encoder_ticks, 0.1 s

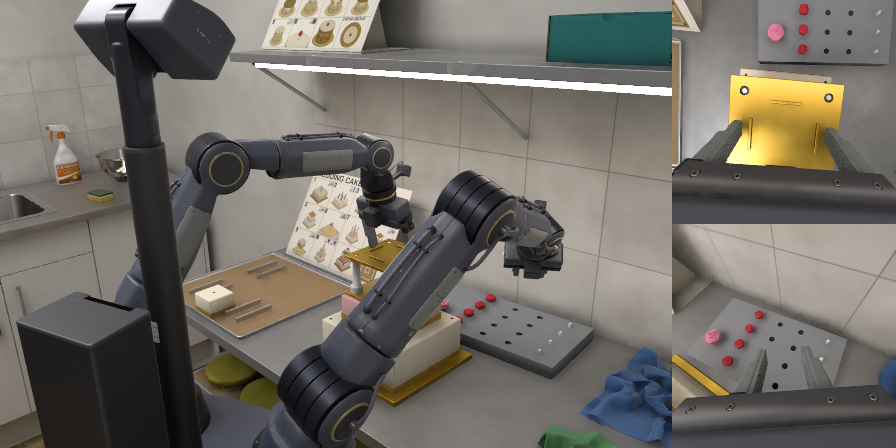R joints 21 32 5 76 13 28 -50, 674 -358 206, 71 19 -68, 25 -97 0, 41. L joints -53 48 -26 60 -1 71 14, 531 -98 270, 24 -8 -97, -32 -95 0, 102. Torso joints 531. Base. Camera -573 -590 749, 82 47 -33, 48 -87 -3
2283,2413,2109,2918,2199,2362,1483,41,1446,2599,1751,2736,2035,2859,2212,102,531,0,0,2048

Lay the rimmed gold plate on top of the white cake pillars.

2283,2413,2109,2918,2199,2362,1483,41,1447,2597,1751,2727,2034,2868,2211,102,531,0,0,2048
